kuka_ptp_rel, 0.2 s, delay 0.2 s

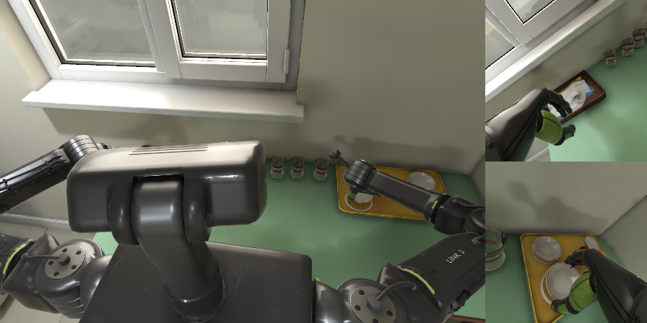R joints 80 55 -99 100 -139 74 -75, 542 -330 44, 8 6 -100, 71 -71 1, 74, tips 15 4 125, 23 95 125, 6 91 125, -10 42 56, -22 42 51. L joints 87 89 -84 129 71 -58 45, 409 317 180, 2 -12 -99, -100 5 -2, 21, tips 15 -29 124, 23 -65 126, 7 -65 125, -10 -40 66, -21 -39 60. Torso joints 381. Base. Camera -108 -97 819, 68 16 -71, 17 -98 -5

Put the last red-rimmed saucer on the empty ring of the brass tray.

R: PTP_REL {A1 -1.02, A2 -0.35, A3 -0.28, A4 -0.53, A5 -0.92, A6 -0.72, A7 0.76}
R: GRIP(59.4)
L: GRIP(20.6)
